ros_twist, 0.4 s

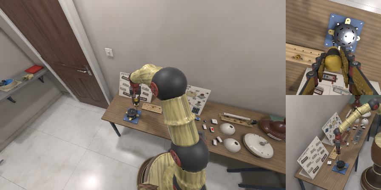R 578 297 236, -2 0 -100, -6 100 0, 31. Base. Camera 54 201 958, 64 4 -77, 7 -100 0

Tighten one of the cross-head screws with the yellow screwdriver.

twist: {linear: {x: -0.002, y: 0.004, z: 0.000}, angular: {x: -0.01, y: 0.00, z: -2.10}}
gripper: {position: 0.022}
cmd_vel: {linear: {x: 0.000, y: 0.000}, angular: {z: 0.000}}
